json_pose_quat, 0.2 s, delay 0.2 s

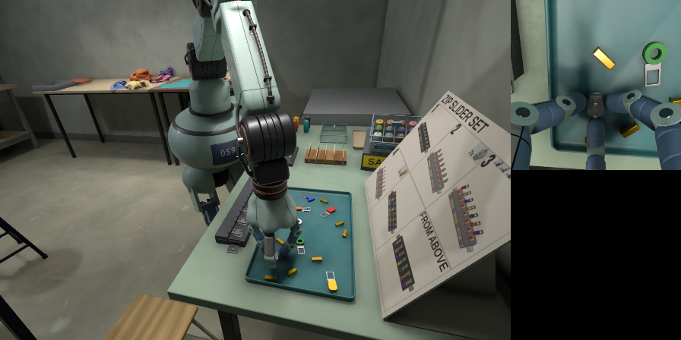R 555 -176 25, 0 0 -100, 96 27 0, 23, tips 0 -19 147, 17 10 147, -17 9 147. Base. Camera 878 -403 433, -75 46 -48, 56 82 -8
{"arm": {"position": [0.555, -0.176, 0.025], "rotation": [0.001, -0.605, -0.796, 0.000], "gripper": 0.023, "thumb": [0.000, -0.019, 0.147], "index": [0.017, 0.010, 0.147], "middle": [-0.017, 0.009, 0.147]}, "base": [0.000, 0.000, 0.000]}

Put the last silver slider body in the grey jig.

{"arm": {"position": [0.555, -0.176, 0.018], "rotation": [0.001, -0.606, -0.796, 0.000], "gripper": 0.001, "thumb": [0.000, -0.014, 0.147], "index": [0.011, 0.007, 0.146], "middle": [-0.011, 0.006, 0.145]}}
